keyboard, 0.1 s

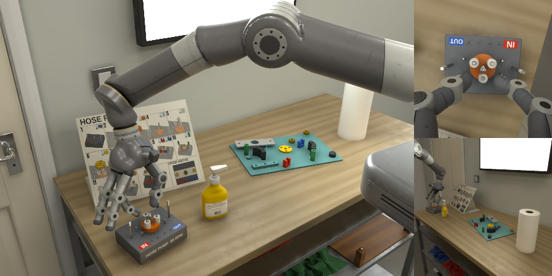R -164 600 802, 18 96 -21, -73 -2 -68, 31, tips 0 -28 176, 30 112 166, 0 26 178, -30 113 166. Base. Camera 1535, -1 46 89, 100 1 0

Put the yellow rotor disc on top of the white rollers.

> d6 r20 w7 e2 z2 index 0 1 -1 ring 0 1 -1
